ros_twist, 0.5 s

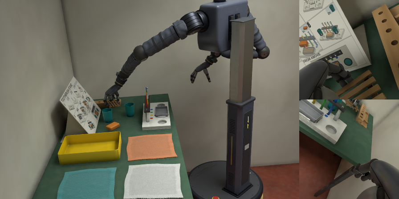R 249 -59 141, 0 0 -100, 71 70 0, 96, tips 15 -12 123, 21 106 124, 4 106 125, -13 107 122, -28 104 102. L 581 473 62, 0 0 -100, -33 -95 0, 54, tips 15 -10 124, 24 -79 125, 6 -79 125, -10 -42 56, -22 -42 51. Base. Camera -1152 1571 906, 71 -59 -38, -66 -75 -7

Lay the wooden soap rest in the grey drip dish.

right_twist: {linear: {x: 0.000, y: 0.000, z: 0.000}, angular: {x: 0.00, y: 0.00, z: 0.00}}
right_gripper: {position: 0.096}
right_thumb: {thumb_x: 0.000, thumb_y: 0.000, thumb_z: 0.000}
right_index: {index_x: 0.000, index_y: 0.000, index_z: 0.000}
right_middle: {middle_x: 0.000, middle_y: 0.000, middle_z: 0.000}
right_ring: {ring_x: 0.000, ring_y: 0.000, ring_z: 0.000}
right_little: {little_x: 0.000, little_y: 0.000, little_z: 0.000}
left_twist: {linear: {x: -0.014, y: -0.141, z: 0.042}, angular: {x: 0.00, y: 0.00, z: -0.14}}
left_gripper: {position: 0.039}
left_thumb: {thumb_x: 0.000, thumb_y: 0.000, thumb_z: 0.000}
left_index: {index_x: 0.000, index_y: 0.000, index_z: 0.000}
left_middle: {middle_x: 0.000, middle_y: 0.000, middle_z: 0.000}
left_ring: {ring_x: 0.000, ring_y: 0.000, ring_z: 0.000}
left_little: {little_x: 0.000, little_y: 0.000, little_z: 0.000}
cmd_vel: {linear: {x: 0.000, y: 0.000}, angular: {z: 0.000}}
